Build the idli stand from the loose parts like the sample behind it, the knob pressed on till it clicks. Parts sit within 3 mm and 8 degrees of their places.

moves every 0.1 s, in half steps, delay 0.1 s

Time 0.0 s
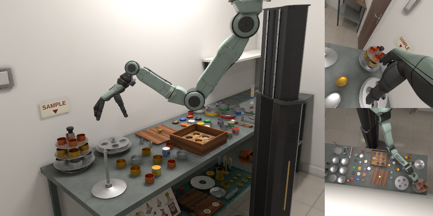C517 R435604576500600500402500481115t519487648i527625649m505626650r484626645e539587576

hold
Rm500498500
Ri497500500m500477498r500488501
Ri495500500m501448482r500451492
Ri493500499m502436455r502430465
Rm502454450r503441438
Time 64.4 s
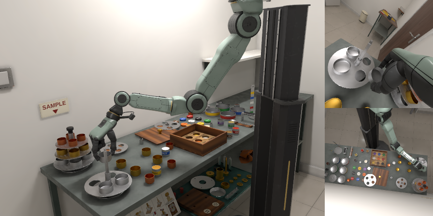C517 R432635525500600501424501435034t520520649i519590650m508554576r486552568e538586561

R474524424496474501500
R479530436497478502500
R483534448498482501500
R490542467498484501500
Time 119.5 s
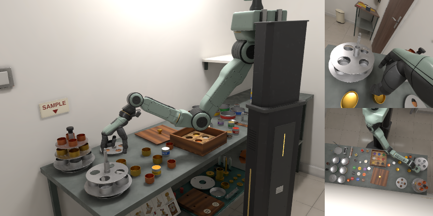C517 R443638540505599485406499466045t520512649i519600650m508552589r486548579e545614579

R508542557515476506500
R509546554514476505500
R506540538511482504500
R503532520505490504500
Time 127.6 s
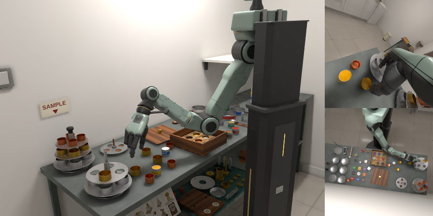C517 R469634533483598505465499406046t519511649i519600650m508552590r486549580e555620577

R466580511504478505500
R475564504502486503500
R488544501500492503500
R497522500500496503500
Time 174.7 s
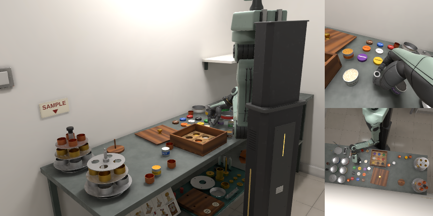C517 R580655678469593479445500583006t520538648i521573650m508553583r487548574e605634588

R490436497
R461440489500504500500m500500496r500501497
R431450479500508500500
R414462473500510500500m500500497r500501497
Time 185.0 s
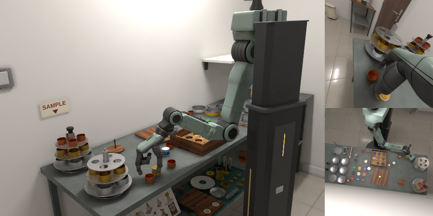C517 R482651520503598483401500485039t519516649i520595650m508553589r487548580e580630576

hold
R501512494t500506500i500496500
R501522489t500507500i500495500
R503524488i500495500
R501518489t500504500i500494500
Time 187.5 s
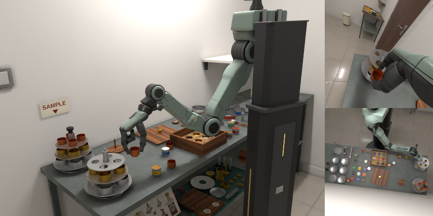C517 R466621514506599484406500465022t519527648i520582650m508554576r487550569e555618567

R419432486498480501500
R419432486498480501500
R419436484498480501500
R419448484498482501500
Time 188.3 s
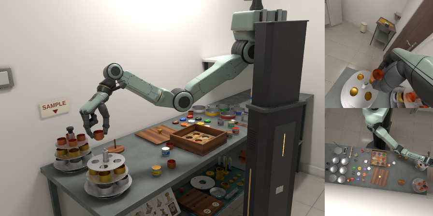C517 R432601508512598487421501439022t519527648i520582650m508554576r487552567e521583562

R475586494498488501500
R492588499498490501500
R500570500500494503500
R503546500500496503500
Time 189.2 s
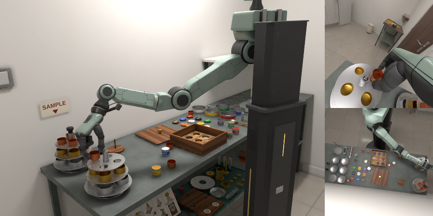C517 R427622507512598488428500431022t519527648i520582650m508554576r487552567e520581563

R502504499
R502508499
R501512502
R501512502
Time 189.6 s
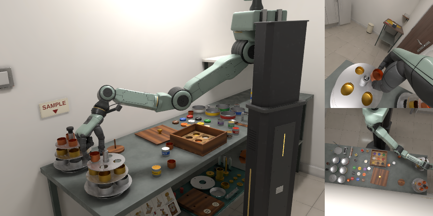C517 R427623506512598488428500431022t519527648i520582650m508554576r487552567e520582563

R500510500498500501500
R500508500
R500506500
hold
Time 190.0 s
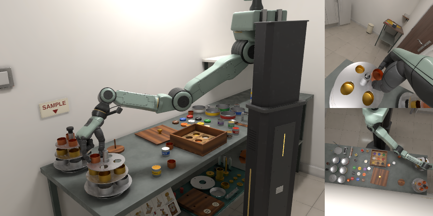C517 R427626507512598487428500431022t519527648i520582650m508554576r487552567e520583564

hold
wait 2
R502500499499500498500t501505499i501495499
Rt500501500i500499500
R500498500499500498500t500499500i500501500
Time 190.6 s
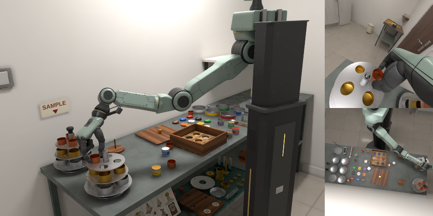C517 R427626506512598487428500431022t519527648i520582650m508554576r487552567e520583564

hold
R500496500t500499500i500501500
R501490502t500499500i500501500
R501472502t500495500i500505500m500500501r500500501
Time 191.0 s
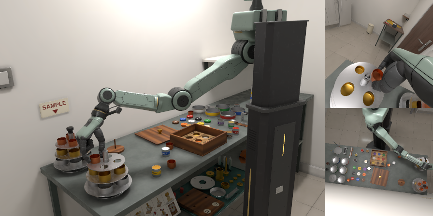C517 R427626506513598486428500431025t519525649i520584650m508554576r487552567e520582564

R503456508t501492500i500509500m500499506r500498505
R516460531500504500500t501491500i500510500m500500507r500498506
R530476555500508500500t501495500i500507500m500500507r500499506
R539486574500508500500t500498500m500500507r500499506
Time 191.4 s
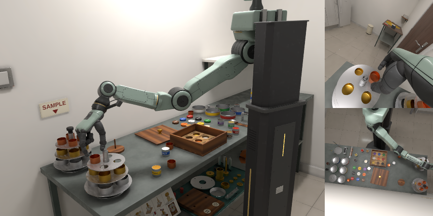C517 R429618509512598486427499432035t520518649i520592650m508553581r487550571e520584565

R546492586503508500500m500499506r500499506
R550500595502510499500r500498505
R553506598502512499500
R552506601502512499500
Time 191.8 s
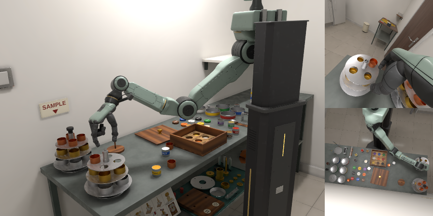C517 R438616527510598486422499437039t520516649i520595650m508552589r487549579e529598574

R553506603503512498500
R552506601503514498500
R554508600502514499500
R555506601502514499500
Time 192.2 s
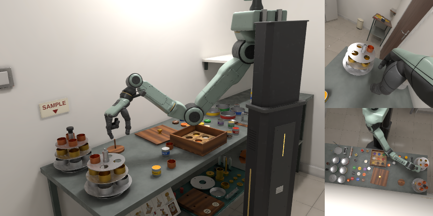C517 R449617549508599486416499446039t520516649i520595650m508552589r487548580e539610584

R553506603503516498500
R553506603504516499500
R552506601504516499500
R552506601503516498500
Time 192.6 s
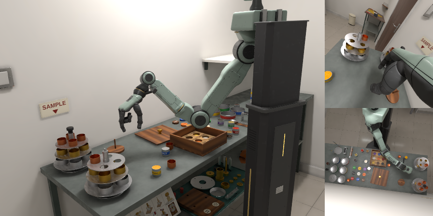C517 R461618571505599486410499456039t520516649i520595650m508552589r487548580e549617593

R553506603503516498500
R553506603503518498500
R555506601503518500500
R554506600503518500500
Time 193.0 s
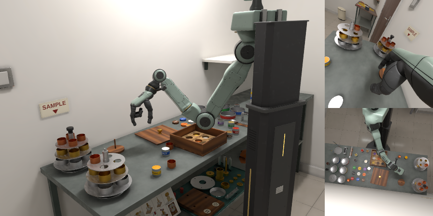C517 R472619593504599487405499468039t520516649i520595650m508552589r487548580e558622601

R552506601503518498500
R553506603503518498500
R553506603504518499500
R552506601504518499500
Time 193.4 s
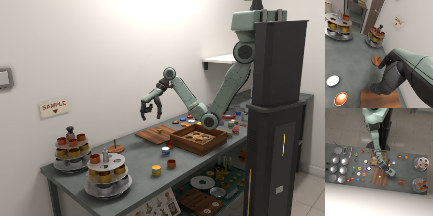C517 R484620616501599488402499482039t520516649i520595650m508552589r487548580e567625608

R552506601503518498500
R555506601503518498500
R553506603504520499500
R552506601504520499500
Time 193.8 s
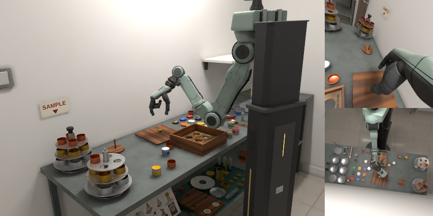C517 R496621638500599490400500495039t520516649i520595650m508552589r487548580e573626614

R552504601504518499500
R552504601504518499500
R552506601503518498500
R552506601503518498500
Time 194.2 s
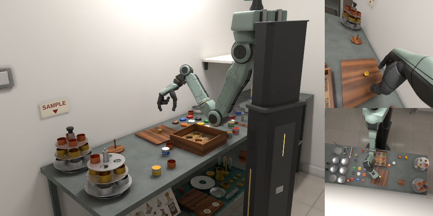C517 R507622660498600492400499510039t520516649i520595650m508552589r487548580e578626621

R552504601504518499500
R552504601504518499500
R553506598503518498500
R552504601503518498500
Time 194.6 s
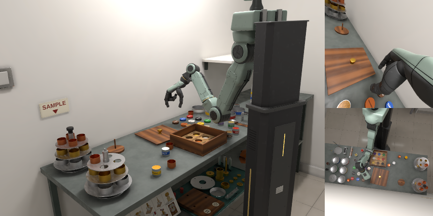C517 R518623682498600494403500523039t520516649i520595650m508552589r487548580e582624629

R552504601504518499500
R551504600504516499500
R551506600504516499500
R552504601503516498500
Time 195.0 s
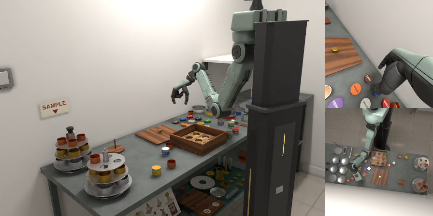C517 R530624704498600496406500535039t520516649i520595650m508552589r487548580e586620638

R552504601503516498500
R551506600504516499500
R551512597504514499500
R550524595504514499500
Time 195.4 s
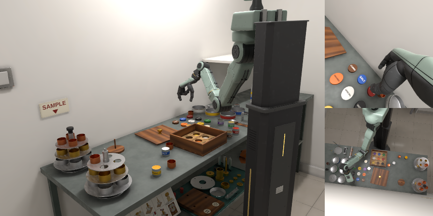C517 R541625727499600497411500546039t520516649i520595650m508552589r487548580e590614649

R544546587504512499500
R537566575503512498500
R527584552503512498500
R515588529504510499500
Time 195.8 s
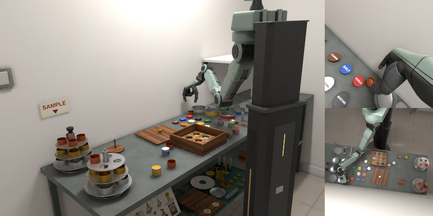C517 R551635746499600498416501554039t520516649i520595650m508552589r487548580e594609656

R506574511504508499500
R501550504
R497526500
hold
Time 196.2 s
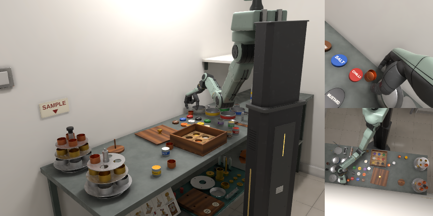C517 R554650750500600499419500559039t520516649i520595650m508552589r487548580e595611654

hold
hold
hold
R498510497t500503500i500498500
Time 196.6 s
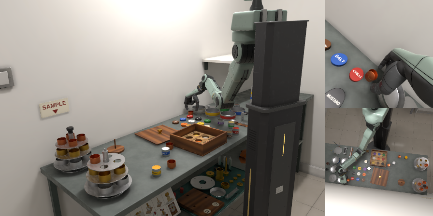C517 R553651750500600500419500559039t520516649i520595650m508552589r487548580e595612653

R494520492t500505500i500495500
R491522489t500505500
R493518490t500504500i500495500
R496514495t500504500i500495500
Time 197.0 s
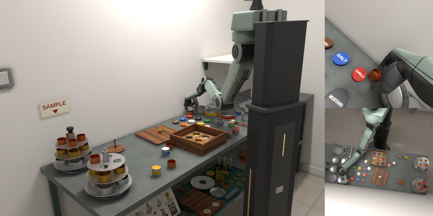C517 R552655748500600500419500559032t520520649i520591650m508552589r487548580e594613652

R499510498i500495500
Rt500504500i500495500
R500502500t500504500i500495500
Rt500504500i500495500
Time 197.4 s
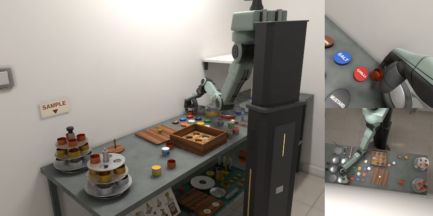C517 R552657748500600500419500559025t519525649i520585650m508552589r487548580e594614651

Rt500504500i500495500
R500500500t500502500i500497500
Rt500506499i501494499m500500497r500501497
R500498500t500507498i501493498m500500496r500500496
R500482500t500510498i501491498
R498462497i501491498m500500496r500500497
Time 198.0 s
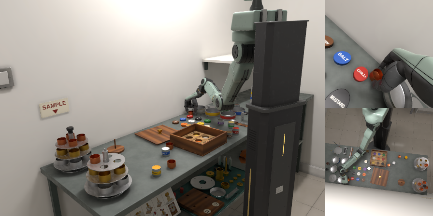C517 R552657748500600500419500559022t519527649i520582650m508552587r487549577e594614651

R486448478500498500500t501509499m500500496r500500497
R470442455500494500500i501491498m500500496r500500497
R455448428500492500500t501510498i501490498m500500496r500501497
R444458410499490498500t501511498i501489498m500500496r500501497
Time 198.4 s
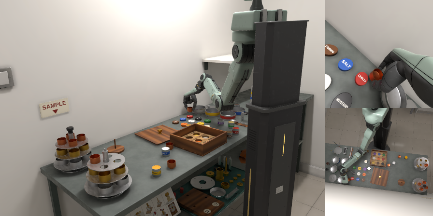C517 R549647743500600501418499557021t519527649i520582650m508553582r487548573e593615649

R437470402497488500500m500500496r500501497
R436474400497488500500m500501497r500501497
R437478397497488500500
R437478397498486501500
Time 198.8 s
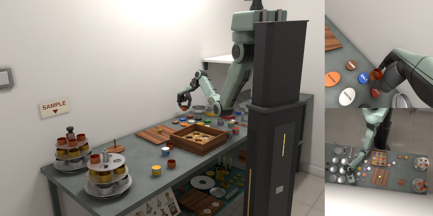C517 R536639723500600501414500550021t519527649i520582650m509553577r487550570e589621639

R439478398498486501500m500501499r500502499
R439476398497486500500
R438476396497486500500
R438478396497484500500
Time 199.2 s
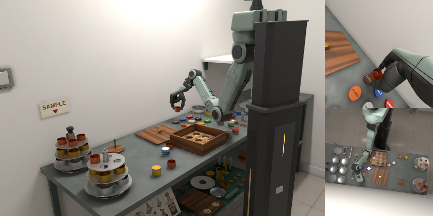C517 R522633700500600501409500542022t519527649i520582650m508554576r487552568e585625629

R441478397497484500500
R441476397498484501500
R441476397498482501500
R443476395498482501500
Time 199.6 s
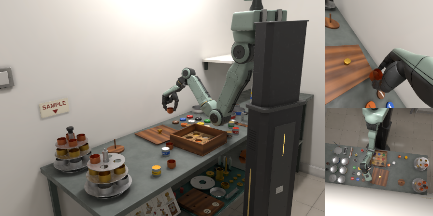C517 R509628677500600501405500531022t519527649i520582650m508554576r487552568e580626621

R443476395498484501500
R444478394497484500500
R447476394497482500500
R447474394498482501500
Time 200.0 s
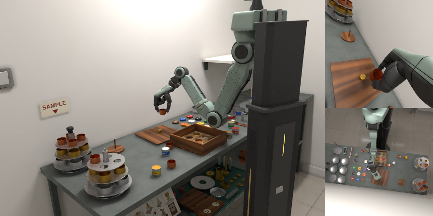C517 R497623654500600501402500518022t519527649i520582650m508554576r487552568e574626615

R449476393498482501500
R450476392498482501500
R450476392498482501500
R451476394498482501500
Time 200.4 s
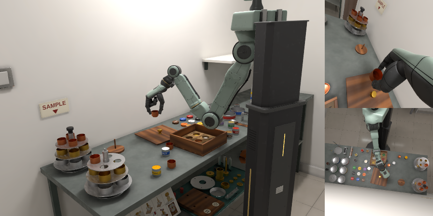C517 R486618630500600501400500505022t519527649i520582650m508554576r487552568e567625609

R453476392497482500500
R455474391497482500500
R456476390498482501500
R457476392498482501500
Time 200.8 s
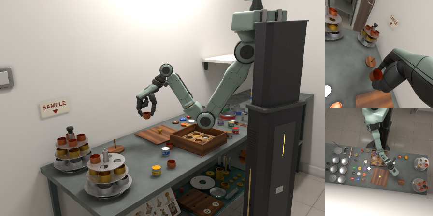C517 R475612606501600500400501491022t519527649i520582650m508554576r487552568e557622601

R457476392498482501500
R459476390498482501500
R461476389498484501500
R461474389498484501500
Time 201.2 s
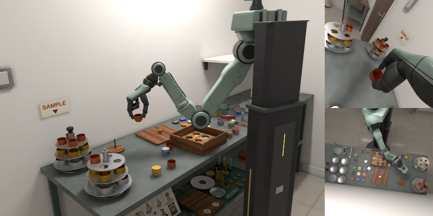C517 R466607582500600500403501478022t519527649i520582650m508554576r487552568e548617592

R461474389498484501500
R463476390498484501500
R463476390498484501500
R463476390500484503500
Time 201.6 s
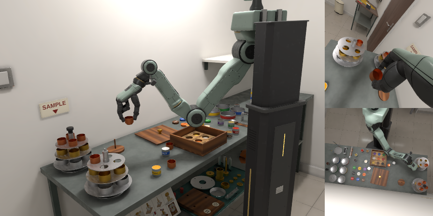C517 R457602557501600500406501466022t519527649i520582650m508554576r487552568e539609580

R465476388500484503500
R465476388498486501500
R465474388498486501500
R465476388498486501500
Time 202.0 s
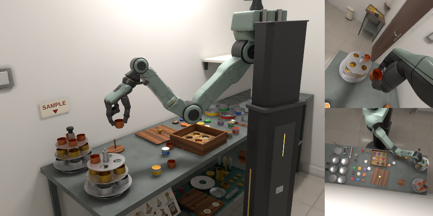C517 R450597532501600501411501455022t519527649i520582650m508554576r487552568e532600567

R467488387498488501500
R467506391498488501500
R471540406498488504500
R476574425498488504500
